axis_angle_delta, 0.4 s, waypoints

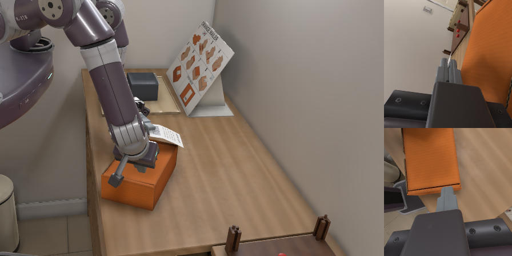R 466 -179 157, 9 59 -81, 99 -16 -1, 0. L 454 36 140, 68 -73 -6, -17 -9 -98, 4. Base. Camera 574 -1072 788, 0 87 -49, 99 5 11

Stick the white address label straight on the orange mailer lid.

right position: 0.0 0.0 0.0; gripper: 0.0
left position: -5.8 -7.4 -0.7; rotation: 0.05 -0.24 -0.97 23.4; gripper: 0.0
base: 0.0 0.0 0.0
